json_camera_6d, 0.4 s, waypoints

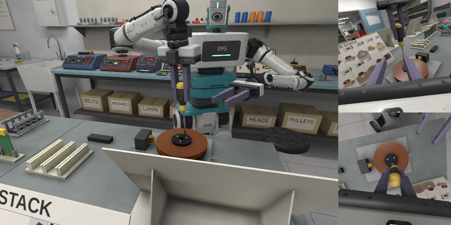R 44 -53 639, 11 88 45, 81 19 -55, 29. L 193 -42 701, -82 38 -43, -54 -25 80, 52. Base. Camera 463, -1 -91 -41
{"right": {"position": [0.044, -0.053, 0.639], "rotation": [0.576, -0.427, 0.697, 0.811, 0.188, -0.554], "gripper": 0.029}, "left": {"position": [0.193, -0.042, 0.701], "rotation": [-0.193, -0.891, -0.410, -0.540, -0.253, 0.803], "gripper": 0.052}, "base": [0.000, 0.000, 0.000]}

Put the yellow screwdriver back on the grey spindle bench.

{"right": {"position": [0.053, -0.055, 0.650], "rotation": [0.151, -0.611, 0.777, 0.925, -0.189, -0.328], "gripper": 0.019}, "left": {"position": [0.193, -0.040, 0.701], "rotation": [-0.191, -0.891, -0.411, -0.541, -0.253, 0.802], "gripper": 0.052}, "base": [0.000, 0.000, 0.001]}
